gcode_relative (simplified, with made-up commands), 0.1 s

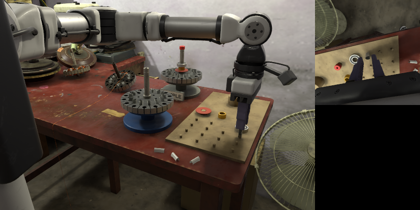R 610 -349 54, 0 0 -100, -98 22 0, 22. Base. Camera 9 -319 354, 87 28 -41, 30 -95 -1

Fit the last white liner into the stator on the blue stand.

G91 G1 X0.0 Y-0.1 Z-2.8 A0.1 B0.0 C0.2 S8.4
